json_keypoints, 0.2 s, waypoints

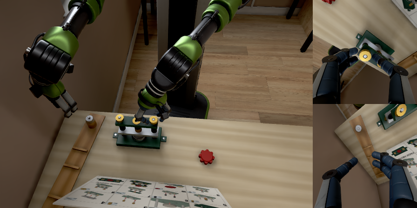R 580 -220 987, 0 0 -100, 26 97 0, 33, tips 0 -25 145, 12 24 147, -12 25 147. L 481 40 897, -1 0 -100, 66 -75 -1, 33, tips 0 26 145, 12 -24 147, -12 -24 146. Base. Camera 869 190 1542, -56 -20 -80, -31 95 -2
{"right": {"points": [580.4, -220.3, 1106.7, 573.4, -245.8, 986.7, 587.1, -194.8, 986.7], "thumb": [0.0, -25.3, 145.5], "index": [11.5, 24.4, 146.8], "middle": [-11.5, 24.8, 146.7]}, "left": {"points": [482.8, 40.2, 1017.2, 498.9, 20.6, 897.0, 463.8, 60.3, 897.5], "thumb": [0.0, 26.0, 145.0], "index": [11.5, -24.3, 146.7], "middle": [-11.5, -24.1, 146.4]}, "base": [0.0, 0.0, 0.000]}

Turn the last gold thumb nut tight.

{"right": {"points": [580.9, -220.3, 1106.5, 573.7, -246.0, 986.5, 587.5, -194.8, 986.4], "thumb": [0.0, -25.1, 145.5], "index": [11.5, 24.7, 146.5], "middle": [-11.5, 24.8, 146.3]}, "left": {"points": [482.8, 39.4, 1016.6, 505.6, 24.8, 896.7, 460.8, 53.3, 896.5], "index": [11.5, -23.9, 146.6], "middle": [-11.5, -23.6, 146.3]}, "base": [0.1, 0.0, 0.000]}
